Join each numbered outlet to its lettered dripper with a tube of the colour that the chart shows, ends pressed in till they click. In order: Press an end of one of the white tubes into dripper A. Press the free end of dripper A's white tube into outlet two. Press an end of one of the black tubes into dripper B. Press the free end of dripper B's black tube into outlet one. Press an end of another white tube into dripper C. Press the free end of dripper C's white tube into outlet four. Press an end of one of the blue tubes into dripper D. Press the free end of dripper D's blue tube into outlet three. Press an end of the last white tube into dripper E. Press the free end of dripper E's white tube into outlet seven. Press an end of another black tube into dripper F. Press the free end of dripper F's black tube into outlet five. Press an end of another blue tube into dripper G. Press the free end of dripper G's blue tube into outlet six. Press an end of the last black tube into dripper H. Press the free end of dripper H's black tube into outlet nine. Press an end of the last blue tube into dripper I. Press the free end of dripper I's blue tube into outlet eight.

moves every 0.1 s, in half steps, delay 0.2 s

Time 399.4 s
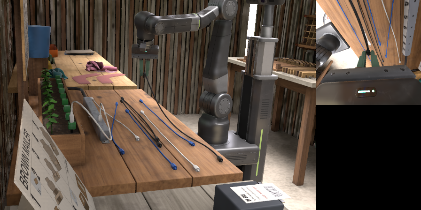C515 R485573641500599514400500502014e567503672

R440466393468514503500
R440472393466516506500
R440476393466516506500
R439480395468516505500
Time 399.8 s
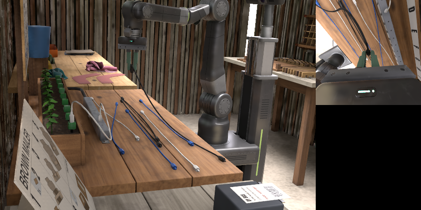C515 R474566621499600494401500511014e556504664

R436486394469516507500
R436492392469516507500
R436498392467516508500
R436504392467516510500
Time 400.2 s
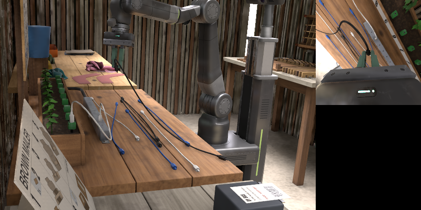C515 R460562598493596472403500522014e546508656

R436512394468516512500
R437520396470516511500
R438532401470516513500
R441546407470516513500
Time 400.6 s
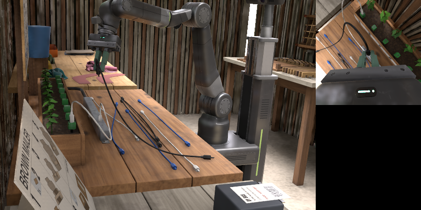C515 R445564572482585451406500534014e537513647

R449558422470516513500
R456566436474514512500
R472566457484510510500
R484560475
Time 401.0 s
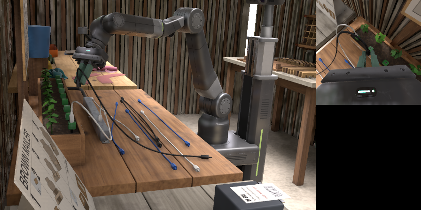C515 R434574556471573439410500543014e530518639

R493544489
R497528497
R500514502
hold
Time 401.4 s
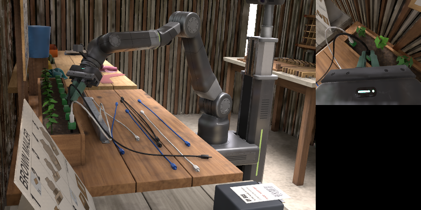C515 R431585550467569436411500546014e527521636

hold
hold
hold
hold
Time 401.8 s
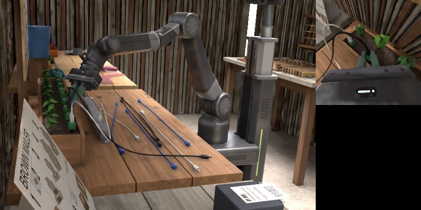C515 R431586550467570436411500546014e527521636

R503498503
hold
R503496503
hold
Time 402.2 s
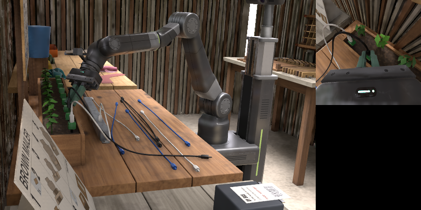C515 R431586551467570436411500546014e527521636

hold
hold
hold
hold
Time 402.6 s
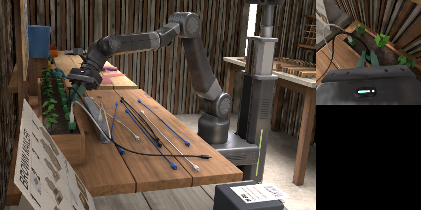C515 R431586551467570436411500546014e527521636

hold
hold
hold
hold
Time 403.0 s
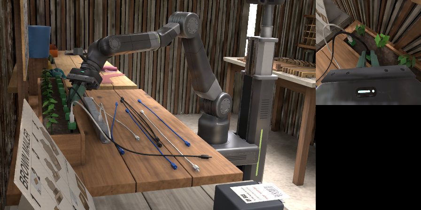C515 R431586551467570436411500546014e527521636

R499504502496500501500
R497510505
R499514504496500499500
R502516501
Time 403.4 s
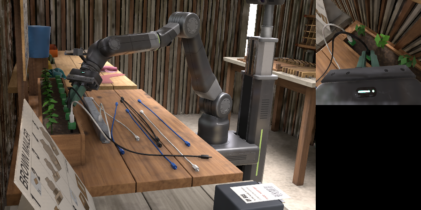C515 R431588551467568435411500546014e527521636

R502518501500500500500
R500520502
R500522502
R500526502
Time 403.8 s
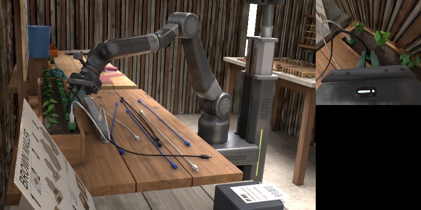C515 R431591551466567434411501546014e526521636

hold
hold
hold
hold
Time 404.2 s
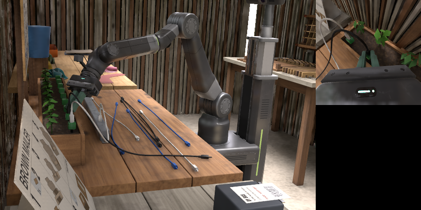C515 R431592551466567434411501546014e526521636

hold
hold
hold
hold
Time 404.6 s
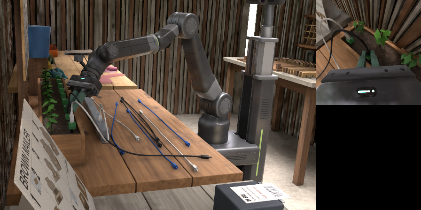C515 R431592551466567434411501546014e526521636

hold
hold
R500518502
hold
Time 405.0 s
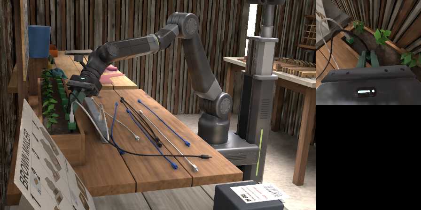C515 R431592551466567434411501546014e526521636

hold
R500514502503500497514
R500510502503500497508
R500506502
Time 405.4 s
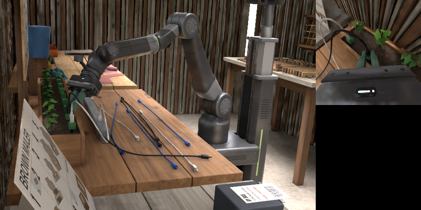C515 R431592551466567434411501546014e526521636

R500504502504500499513
R502492500
R503490503
R510482516
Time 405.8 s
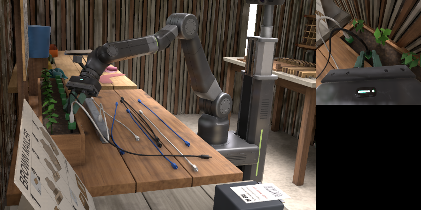C515 R431592551467568435411501546022e526522635

R518468533500500500504
R529452547503504497500
R541444552511508493505
R563440551522516487500
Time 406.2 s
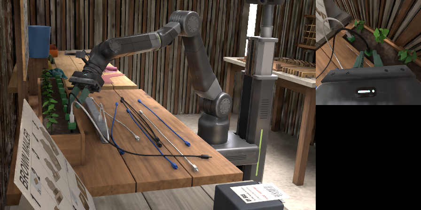C515 R434586557467569436412501547027e530518640

R583440548530524481504
R598446541534528478500
R604452531533528476500
R610460522533528474500
